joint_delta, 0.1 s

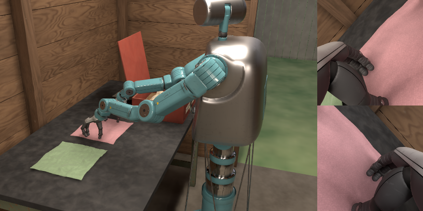R joints 54 -2 -38 40 11 -48 27, 650 -89 815, 1 0 -100, 100 8 1, 58, tips 15 10 124, 21 83 125, 4 83 125. L joints 50 1 -35 45 9 -50 26, 648 111 815, 2 0 -100, -100 5 -2, 58, tips 15 -11 125, 21 -83 126, 4 -83 125. Torso joints 355. Base. Camera -166 1384 1618, 31 -86 -39, -94 -35 1

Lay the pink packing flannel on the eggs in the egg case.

R513502463474526519514499t500500500i500500500m500500500 L504496500478506516491501t500500500i500500500m500500500 B500500500
